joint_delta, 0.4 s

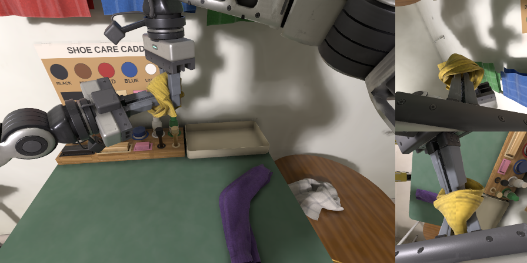R joints 111 6 -92 61 -72 100 -61, 501 -10 1083, 0 0 -100, 89 46 0, 17. L joints 80 54 -85 116 78 1 152, 487 20 1095, 46 -89 0, 75 39 54, 3. Torso joints 377. Base. Head -8 36. Camera 127 -12 1266, 80 -11 -59, -14 -99 0

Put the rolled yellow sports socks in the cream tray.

R499493501488502503491495 L498497502497499499498501 B500500500 E500500
